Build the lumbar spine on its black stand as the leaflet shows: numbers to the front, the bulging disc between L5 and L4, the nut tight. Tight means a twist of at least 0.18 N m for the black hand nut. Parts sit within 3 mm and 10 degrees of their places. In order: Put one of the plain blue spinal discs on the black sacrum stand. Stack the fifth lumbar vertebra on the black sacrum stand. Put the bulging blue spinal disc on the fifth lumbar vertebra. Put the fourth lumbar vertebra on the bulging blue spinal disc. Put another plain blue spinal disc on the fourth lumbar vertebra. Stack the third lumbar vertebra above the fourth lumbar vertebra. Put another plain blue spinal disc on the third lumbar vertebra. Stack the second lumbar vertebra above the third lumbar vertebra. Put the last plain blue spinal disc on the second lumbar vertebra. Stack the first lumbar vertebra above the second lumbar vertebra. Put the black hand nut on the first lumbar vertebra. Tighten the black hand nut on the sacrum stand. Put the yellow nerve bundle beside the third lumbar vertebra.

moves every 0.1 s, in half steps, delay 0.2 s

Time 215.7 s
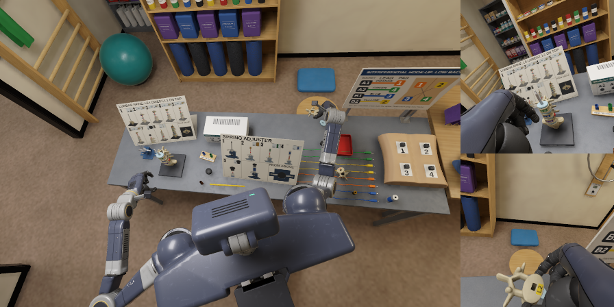C566 R577772417469592521556500583024t516520625i515573625m507544563r490543556l478542551e565759313 L374741322520595524530517406030t515484624i515422625m507457574r490460566l479461559e367708207

R436426468498516500500
R421440464500518500500t500518496
R412454460500520500500
R406464459498520500500
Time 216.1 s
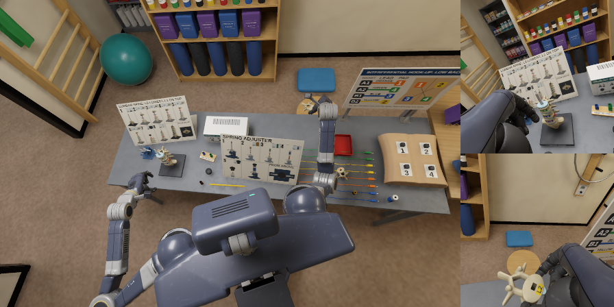C566 R565754411471593524564500577024t517520625i514573625m507544563r490543556l478542551e566757317 L374741322520595524530517406030t515484624i515422625m507457574r490460566l479461559e367708207

R402474460498522500500e472498527
R400480460500522500500e468494530
R400486460500522500500e461494533
R405490463498522502500t499518496i503482496
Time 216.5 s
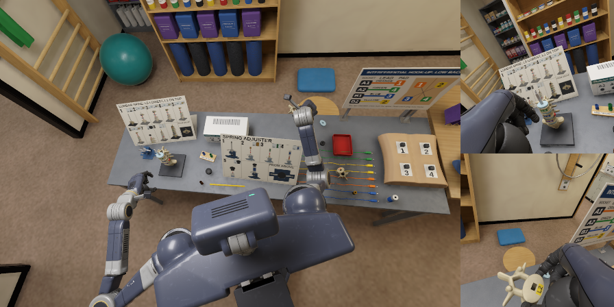C566 R544747402476593529576499565024t517520625i514573625m507544563r490543556l478542551e560757321 L374741322520595524530517406030t515484624i515422625m507457574r490460566l479461559e367708207

R435496474498514502500
R467500487500506500500
R481496495e473504507
R476480502505500503500e420520505
